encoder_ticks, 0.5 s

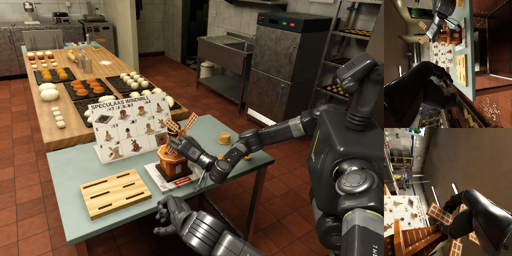R joints 58 8 -77 86 -51 -91 40, 599 -48 230, 70 -70 -16, 57 40 72, 28, tips 15 24 124, 24 66 125, 7 66 125, -10 43 56, -22 42 51. L joints 53 78 -42 99 116 -49 -94, 517 361 235, 73 -3 -68, -5 99 -9, 23, tips 15 -28 124, 24 -65 125, 6 -66 126, -10 -40 66, -21 -39 59. Torso joints 334. Base. Camera 336 836 812, 19 -86 -48, -97 -24 4
2713,2138,1172,3029,1472,1012,2497,28,15,24,124,24,66,125,7,66,125,-10,43,56,-22,42,51,2645,2931,1569,3176,3373,1496,980,23,15,-28,124,24,-65,125,6,-66,126,-10,-40,66,-21,-39,59,334,0,0,2048

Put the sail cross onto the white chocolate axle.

2715,2152,1179,3019,1477,1033,2511,13,16,35,122,23,61,124,6,61,123,-11,42,56,-21,42,51,2645,2931,1569,3176,3374,1496,980,23,15,-28,124,24,-65,125,6,-66,126,-10,-40,66,-21,-40,59,334,0,0,2048
